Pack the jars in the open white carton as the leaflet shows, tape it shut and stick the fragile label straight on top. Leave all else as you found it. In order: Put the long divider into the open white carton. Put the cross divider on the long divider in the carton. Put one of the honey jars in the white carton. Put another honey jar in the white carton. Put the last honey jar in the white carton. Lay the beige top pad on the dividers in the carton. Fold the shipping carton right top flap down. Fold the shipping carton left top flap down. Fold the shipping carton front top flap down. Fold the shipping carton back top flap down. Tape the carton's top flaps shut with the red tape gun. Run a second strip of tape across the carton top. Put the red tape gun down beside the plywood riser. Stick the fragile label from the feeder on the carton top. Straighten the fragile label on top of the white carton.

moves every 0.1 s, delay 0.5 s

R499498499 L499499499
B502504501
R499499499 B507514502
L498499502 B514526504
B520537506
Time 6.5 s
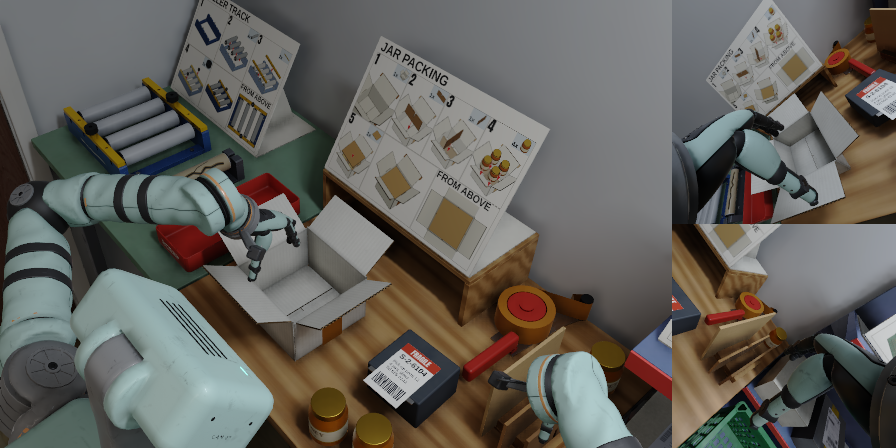C543 R579713387500600500561500579081t513490603i518589604m503590605e581676295 L477701449500600500439500421081t513510603i518411604m503410605e392675446

B524545508
B526549509
B526550509
B524547508
B521539507
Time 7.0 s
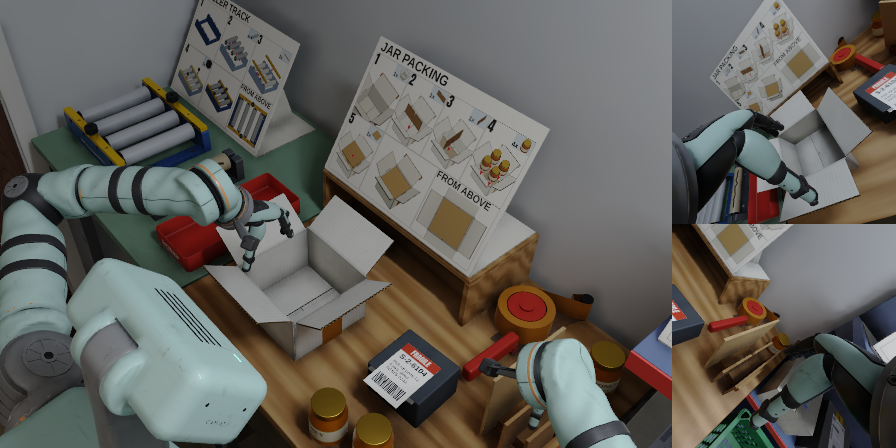C543 R574713399500600500560500580081t513490603i518589604m503590605e576676309 L471700459499600501440500420081t513510603i518411604m503410605e385675456

B515529505
B509517503
hold
hold
hold
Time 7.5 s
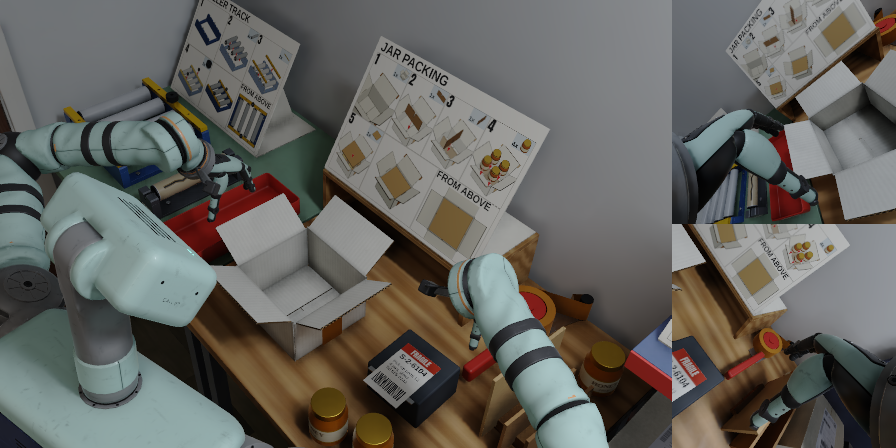C543 R558713431500600500557500582081t513490603i518589604m503590605e564676338 L453701488500600500443500418081t513510603i518411604m503410605e369675481

hold
hold
hold
hold
hold
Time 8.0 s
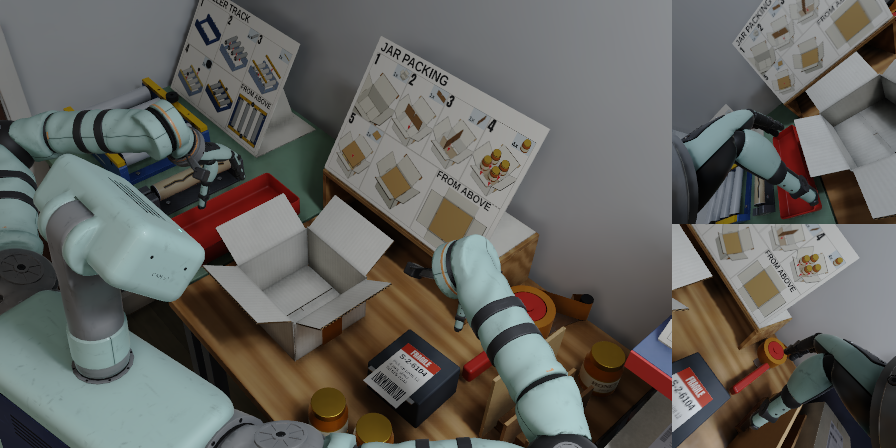C543 R556713434500600500557500582081t513490603i518589604m503590605e562676343 L452700490499600501443500418081t513510603i518411604m503410605e366675485

hold
hold
R496499500501501502500
R491500502502502507500
R486501503503503512500e500501502
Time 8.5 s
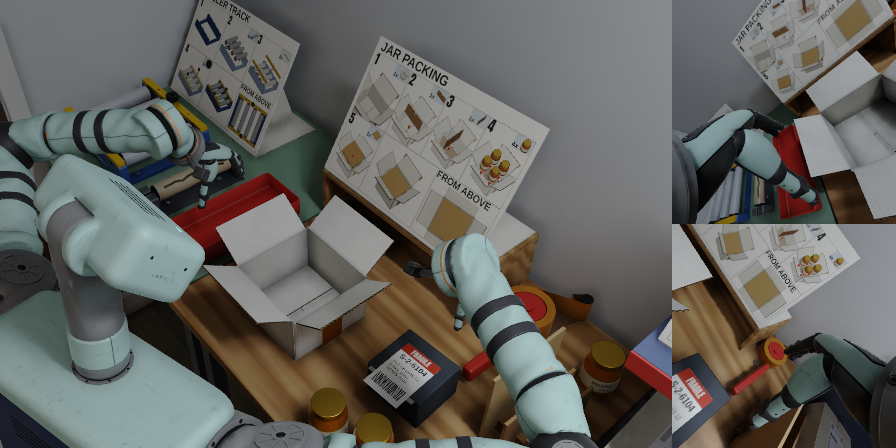C543 R556713435500600500557500582081t513490603i518589604m503590605e562676343 L451701491500600500443500418081t513510603i518411604m503410605e366675485

R480501504504505517500
R474499504505506523500e500500500
R469497505506509529500e500500498
R465492506506512534500e500502499
R463487507505514540500e500503499
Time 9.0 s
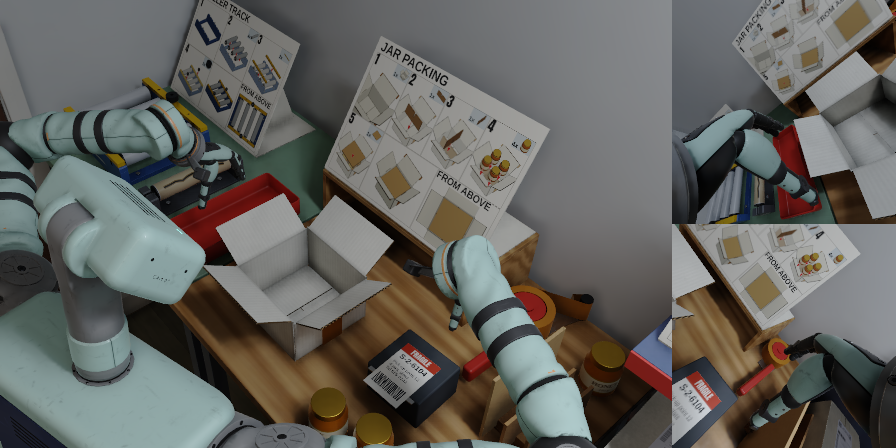C543 R552713436490599503559504581081t513490603i518589604m503590605e562676343 L451701491500600500443500418081t513510603i518411604m503410605e366675485

R463481509503517545500e501505497
R464473510501520550500e501505497
R469466511498523555500e500504498
R478460512495525560500e500505497
R488456513492526564500e500504497
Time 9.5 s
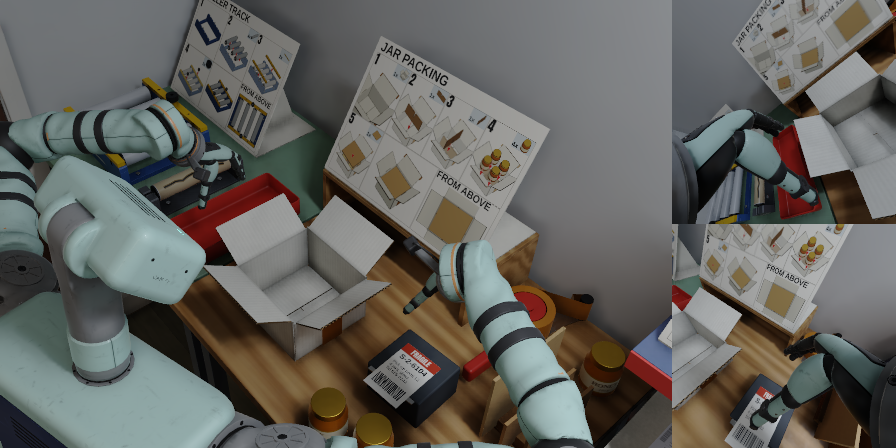C543 R531709440433571522563538568081t513490603i518589604m503590605e562677342 L451701491500600500443500418081t513510603i518411604m503410605e366675485

R500457514488527567500e500505498
R513459515485526569500e500505498
R523465515483525571500e500506498
R532474514480525573500e500506498
R538485511479523573500e500506498
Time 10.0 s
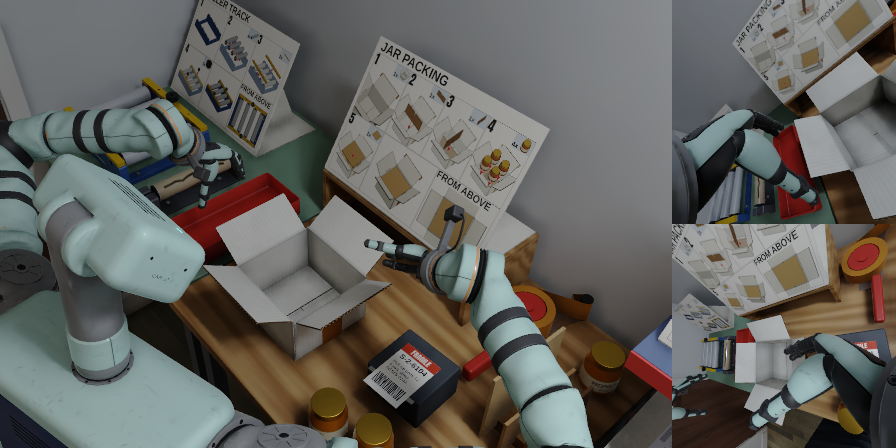C543 R518689448416493554521588543081t513490603i518589604m503590605e562678341 L451701491499600500443500418081t513510603i518411604m503410605e366675485

R541498508480522573500
R540508505480521571500
R536517502480519568500
R530524498481518566500
R523527495482518561500 L499499499
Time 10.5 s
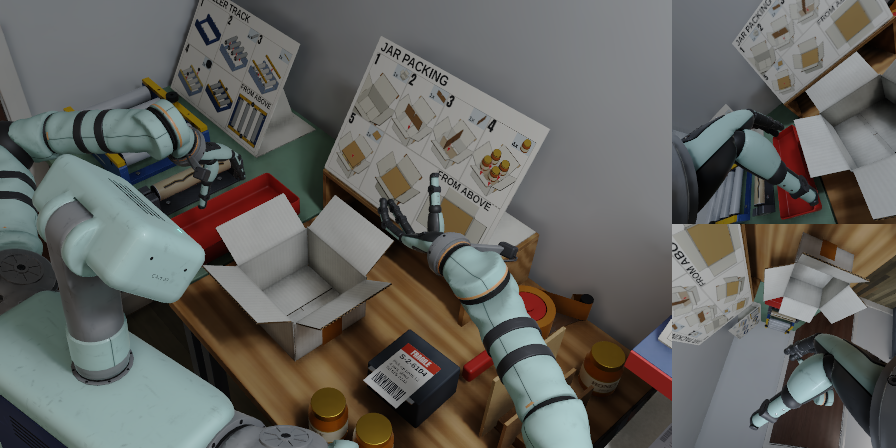C543 R535672457501457590422556528081t513490603i518589604m503590605e562680338 L451701491500600500443500418081t513510603i518411604m503410605e366675485

R517529493483517556500
R511529491485516551500e500505499
R505526490486515545500e500505500
R501523490487513538500e500502501
R499519490489511532500e500502500
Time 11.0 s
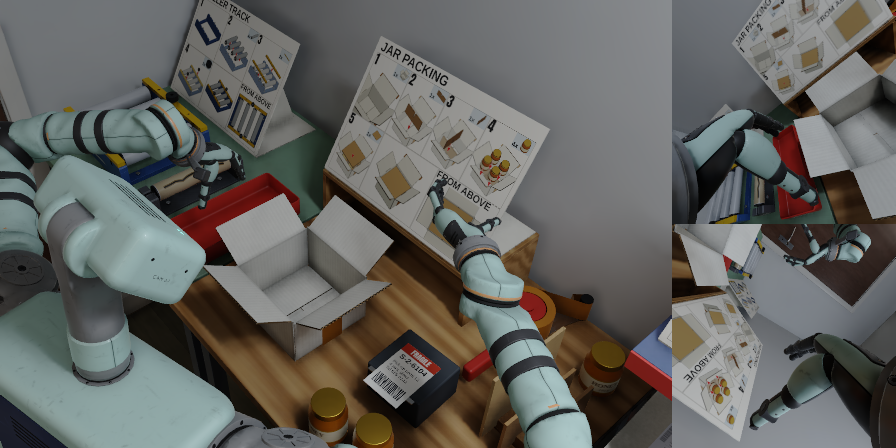C543 R555685458546533582428460557081t513490603i518589604m503590605e562682336 L451701491500600500443500418081t513510603i518411604m503410605e366675485

R497514491491509525500e500502500
R497510493493507519500
R497506495495505512500
R498502497498503506500
hold
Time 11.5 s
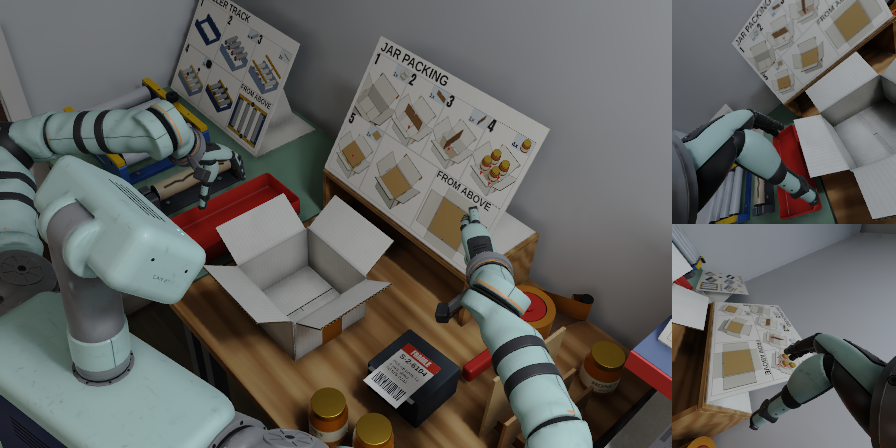C543 R557702452517580558491443581081t513490603i518589604m503590605e562683335 L451701491500600500443500418081t513510603i518411604m503410605e366675485

hold
hold
hold
hold
R498497499
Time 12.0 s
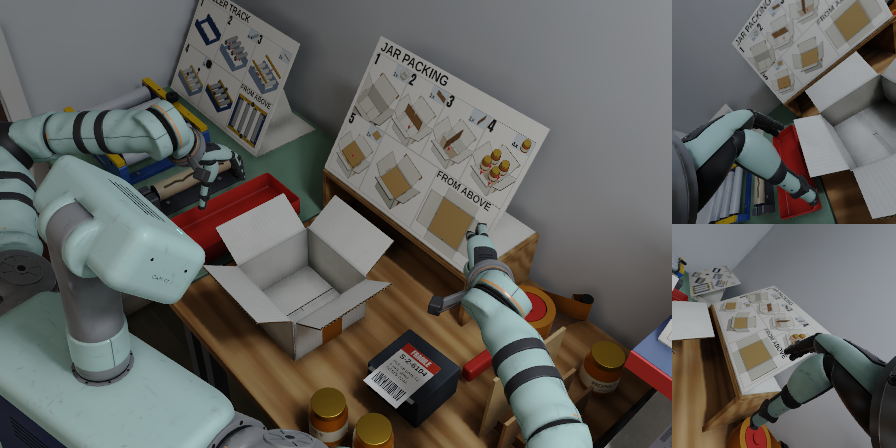C543 R556705450504586551510449585081t513490603i518589604m503590605e562683335 L451701491500600500443500418081t513510603i518411604m503410605e366675485

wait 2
R507506486497494496500t500501500i500499500m500499500 L496501501501507497500t500499500i500501500m500501500
R515513473494489492500t500506501i500494501m500493500 L493503502502514494500t500494501i500506501m500507500
R518514469493488491500t500511501i500489501m500488500 L491504501503516492500t500489501i500511501m500512500
R519515469493488491500t500515501i500486501m500488500 L491504502503516492500t500487501i500513501m500512500
R520515469493487491500t500513500i500488500m500488500 L491504503503516492500t500495501i500503501m500501500
R520516470493487491500t500512500i500489500m500488500 L492504503503516492500t500481500i500511500m500505500
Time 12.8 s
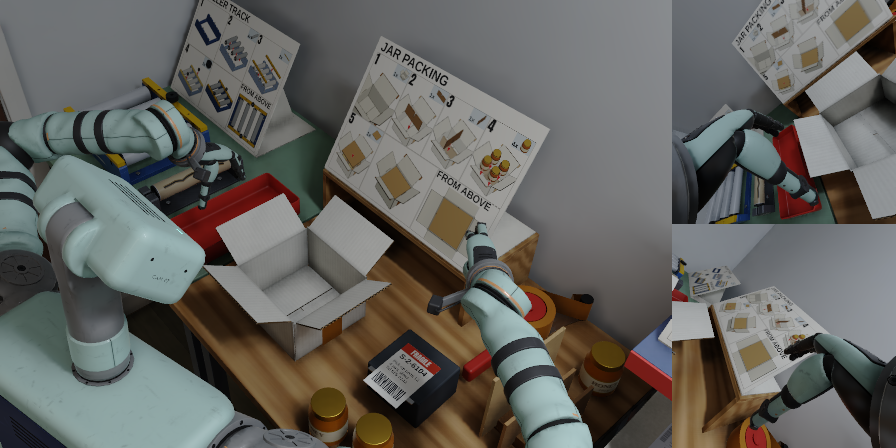C543 R556706449504586550508449586081t513490603i518589604m503590605e561681332 L451701491500600500442500419081t513510603i518411604m503410605e364676484

R519516470493487491500t500512500i500489500m500488500 L493504503503516493500t500497500i500502500
R519515469493487491500t500513500i500488500m500488500 L492504503503515493500i500500499
R519515469492488491500t500511500i500488500m500488500 L492504503503515492500t500499499i500501499m500503500
R518516469492488491500t500510500i500494500m500489500 L492504503503516492500t500503499i500500499m500501500e487516490
R517517471493487491500t500503500i500494500m500495500 L492504503503516493500e492521493
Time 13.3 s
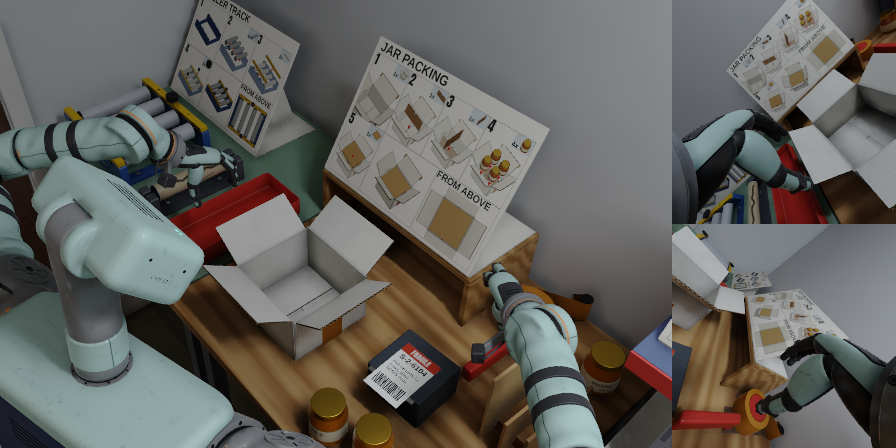C543 R567715432509591541479462590055t513506605i518573606m503574605e558677322 L447704493515599503421514441064t513498605i518422606m503421605e348682477

R515521476493487491500t500504500i500496500m500496500 L492505503503516493500i500499500
R509528485492488490500t500504499i500495499m500498499 L492505503503516493500
R503531493493489491500t501517495i499488496m500493498 L492505504503516493500
R501519497496493495500t500502499i500498499m500499499 L492504504503516493500
R500505499498498498500t501510497i500493498m500496499 L492504503504516493500
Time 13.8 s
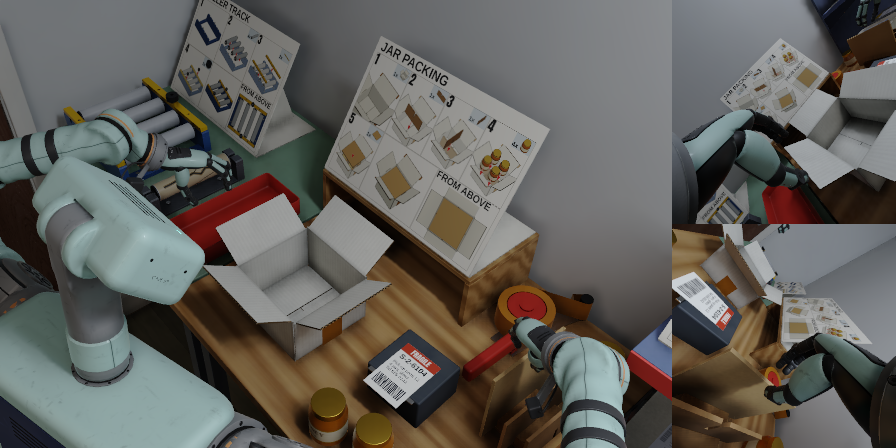C543 R578724416516594531453479586023t513522605i518558606m503556605e556677316 L444707495530595502410529468053t513492604i518428605m504426605e340689470

Rt499493502i501506502m500503501 L492505503504516492500
Rm500502501 L492505503503515493500
L495502501501509496500
R499499499
hold
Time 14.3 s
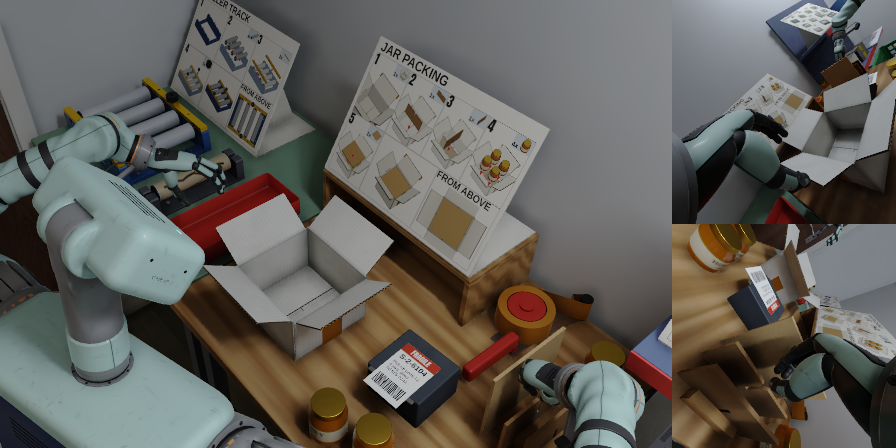C543 R582737410523594526436495577007t513531602i517549604m503552604e558683318 L440709497543590496410543498056t513495604i518427605m504426605e340705468

hold
hold
hold
L499498499
hold
